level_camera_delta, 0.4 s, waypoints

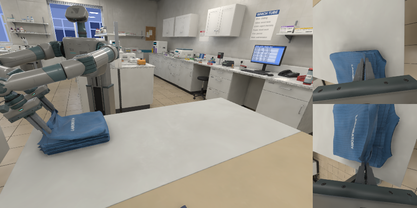R -611 429 846, 43 88 20, -80 48 -37, 5. L -516 428 630, 37 91 18, -83 41 -38, 5. Base. Camera 555, 1 38 92, 100 -4 0

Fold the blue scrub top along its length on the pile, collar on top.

R490511496503500494499 L487510492499500500501 B500500500
